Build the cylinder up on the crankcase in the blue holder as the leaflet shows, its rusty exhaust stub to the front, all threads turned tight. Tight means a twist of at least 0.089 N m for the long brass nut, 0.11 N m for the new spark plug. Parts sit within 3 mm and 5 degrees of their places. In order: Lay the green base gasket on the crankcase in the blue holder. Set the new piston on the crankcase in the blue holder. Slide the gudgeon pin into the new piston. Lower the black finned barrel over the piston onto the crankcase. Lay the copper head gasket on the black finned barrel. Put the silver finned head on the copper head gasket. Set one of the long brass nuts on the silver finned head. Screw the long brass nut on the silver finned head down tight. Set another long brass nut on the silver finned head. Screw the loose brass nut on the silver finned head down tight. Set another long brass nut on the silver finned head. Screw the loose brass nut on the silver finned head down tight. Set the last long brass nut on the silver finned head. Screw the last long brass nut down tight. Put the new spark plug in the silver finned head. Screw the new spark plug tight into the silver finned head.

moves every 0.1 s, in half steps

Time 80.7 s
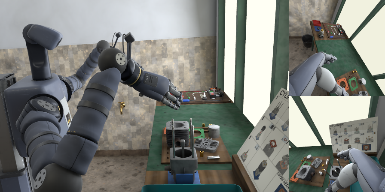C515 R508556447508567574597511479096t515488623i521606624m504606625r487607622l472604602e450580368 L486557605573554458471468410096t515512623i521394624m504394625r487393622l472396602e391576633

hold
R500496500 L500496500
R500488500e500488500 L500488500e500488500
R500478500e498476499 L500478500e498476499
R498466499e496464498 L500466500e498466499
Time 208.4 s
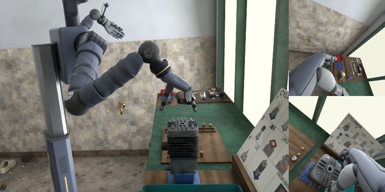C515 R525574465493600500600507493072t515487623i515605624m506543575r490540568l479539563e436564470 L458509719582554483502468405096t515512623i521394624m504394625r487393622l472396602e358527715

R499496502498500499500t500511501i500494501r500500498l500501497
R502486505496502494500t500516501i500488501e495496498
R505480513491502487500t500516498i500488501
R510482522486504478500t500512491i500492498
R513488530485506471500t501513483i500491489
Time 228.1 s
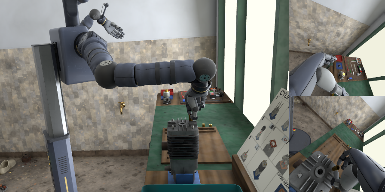C515 R537586472500600500483500599009t517530606i518565608m506544574r490541566l479539559e467540463 L458509719582554483502468405096t515512623i521394624m504394625r487393622l472396602e358527715

R499498502500420500500
R500498500500464500500
hold
R496500498
hold
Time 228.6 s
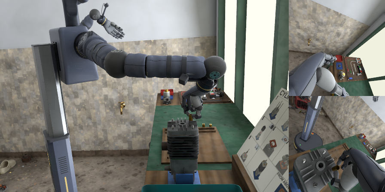C515 R536586472500600500458500591009t517530606i518565608m506544574r490541566l479539559e475532465 L457509719582554483502468405096t515512623i521394624m504394625r487393622l472396602e358527715

R500502500500500500500i500499499
Rt501505501i501494500
Ri501495500
Rt500504500i500495500
Ri500497500
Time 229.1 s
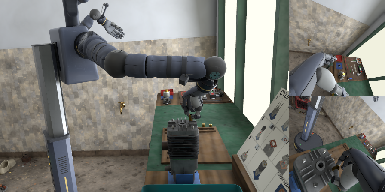C515 R537586472500600500458500591003t518534607i518560608m506544574r490541566l479539559e475532465 L458509719582554483502468405096t515512623i521394624m504394625r487393622l472396602e358527715

Rt500499499i500497499
Rt500502497i501494496m500500498r500500498l500501498
Rt501506496i502491495m500500497r500500497l501500497
Rt501507496m500500497r500500497l501500497
R501500498500528500500t501508497i502490495m500500497r500500497l501501497
R501500498500574500500m500500497r500500497l501500498e440554486
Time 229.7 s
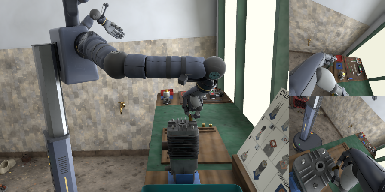C515 R537586472500600500466500594002t518534605i519558608m506544570r490540562l479539556e473534465 L458509719582554483502468405096t515512623i521394624m504394625r487393622l472396602e358527715

R500500496500602500500m500500497r500500497l500500498 Le504508502
R500500496500610500500m500500497r500500497l500500498
R500500496498612499500m500500497l500500498
R497500497498612499500m500500497r500501497l500501498e401550501
R497500497500612500500
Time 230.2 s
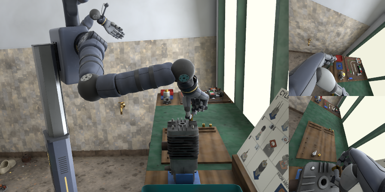C515 R537586471500600499561501579002t518534606i519558608m507544565r490541558l479540553e449551463 L458509719582555483502468405096t515512623i521394624m504394625r487393622l472396602e359528715

R496502498500612500500m500501498l500501499e427550520
R497502501500610500500e451570535
R497502501500608500500m500501498r499501499l500501499e472560533
R497502501500608500500
R499502502500608500500
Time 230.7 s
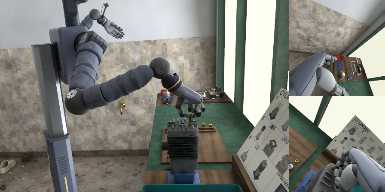C515 R536586470500600500599500488002t518534606i519558608m507545563r490542556l478541551e437564469 L458509719582554483502468405096t515512623i521394624m504394625r487393622l472396602e358527715

R498502504500608500500
R498500504499606502500
R500500504501604503500e571494499
R501502503501606503500
R501500503499602502500e590476499
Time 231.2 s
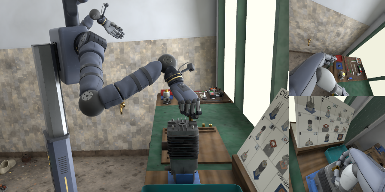C515 R535586470501600501544500410002t517534606i519558608m507545562r490542556l478541551e450566472 L457509719582554483502468405096t515512623i521394624m504394625r487393622l472396602e358527715

R503500503498584504500e572420467
R504500502498566504500e559370448
R502500501500560504500e558362458
R502500501501572503500e570370481
R504500502501592503500e582378502
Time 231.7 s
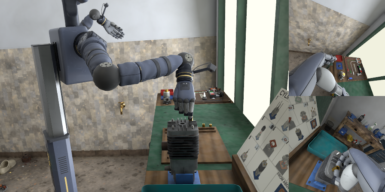C515 R535586471502600500476500403002t517534606i519558608m507545562r490542556l478541551e467538463 L457509719582554483502468405096t515512623i521394624m504394625r487393622l472396602e358527715

R504500502501582503500
R504500502501544503500
hold
hold
hold
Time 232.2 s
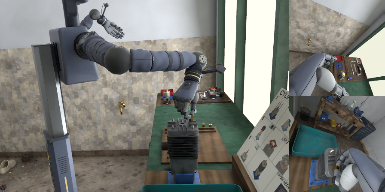C515 R535586472501600500442500419002t517534606i519558608m507545562r490542556l478541551e476528465 L457509719582554483502468405096t515512623i521394624m504394625r487393622l472396602e358527715

R503500499501498503500t501504498i501495497
R503500499501488503500t500499500i500499500
R503500497501450503500t500498500i500501500e472514489
R502500496501410503500t500497501i500503500 Le506504501
R499500497500392500500t500496501i500504499e412560480
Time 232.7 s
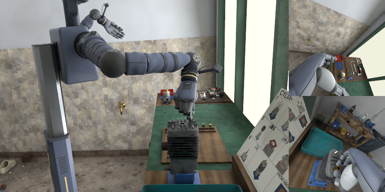C515 R536586471500600500474500403005t517532606i518560609m507545562r490542556l478541551e469532463 L458509719582555483502468405096t515512623i521394624m504394625r487393622l472396602e358527715

R499500497500390500500t500496500e400576488
R499500497500390500500e396574497
R501500498500390500500t500500499i499502500m500499505r500499504l500500503
R501502498500390500500t500501500m500498507l500499503
R503502499500390500500m500499508r500499507l501498506e415504499
